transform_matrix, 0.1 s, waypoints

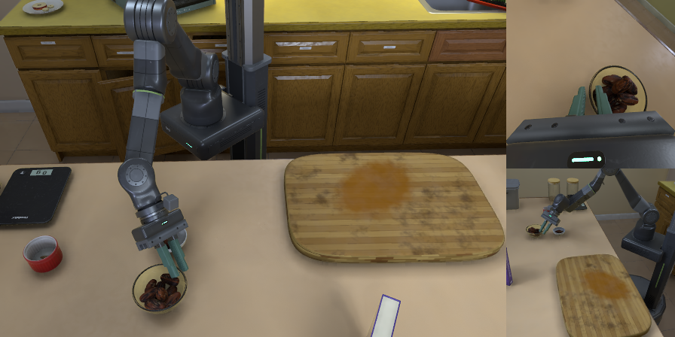R 541 533 50, 11 70 -71, 95 14 28, 17. Camera 786 1039 836, -50 -54 -67, -73 69 0
matrix: -0.294 0.949 0.113 0.541 0.705 0.136 0.696 0.533 0.645 0.284 -0.709 0.050; gripper: 0.017

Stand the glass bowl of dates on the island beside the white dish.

matrix: -0.291 0.950 0.110 0.532 0.703 0.135 0.698 0.522 0.648 0.281 -0.708 0.084; gripper: 0.050
